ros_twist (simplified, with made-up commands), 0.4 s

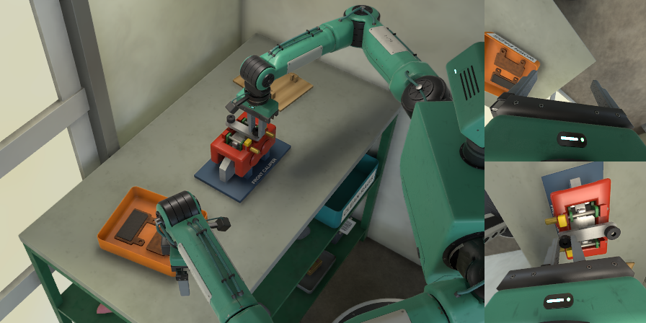R 472 -422 170, 0 0 -100, 77 -63 0, 23. L 653 45 202, 0 0 -100, 0 100 0, 110. Base. Camera 545 810 1415, -2 -67 -74, -100 3 0

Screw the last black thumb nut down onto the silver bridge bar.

right_twist: {linear: {x: 0.000, y: 0.000, z: 0.000}, angular: {x: 0.00, y: -0.01, z: 0.03}}
right_gripper: {position: 0.038}
left_twist: {linear: {x: 0.000, y: 0.000, z: 0.000}, angular: {x: 0.00, y: 0.00, z: 0.00}}
left_gripper: {position: 0.110}
cmd_vel: {linear: {x: 0.000, y: 0.000}, angular: {z: 0.000}}
